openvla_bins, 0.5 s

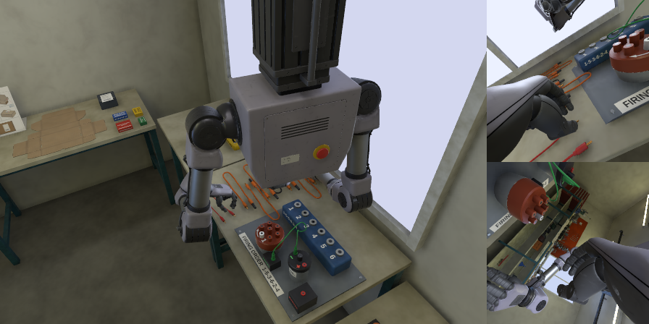R 88 70 1322, -99 11 12, -3 64 -77, 26, tips 15 26 124, 22 68 125, 5 68 126, -11 40 66, -27 38 60. L -65 200 1454, 22 79 57, -86 43 -27, 19, tips 15 -30 125, 22 -64 125, 5 -64 125, -11 -40 67, -27 -38 60. Base. Camera 1983, -6 -77 -64

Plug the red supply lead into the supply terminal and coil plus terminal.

128 128 128 128 128 128 70 128 128 128 128 128 128 128 128 128 128 128 128 128 128 128 116 115 175 120 90 120 51 128 128 128 128 128 128 128 128 128 128 128 128 128 128 128 128 128 128
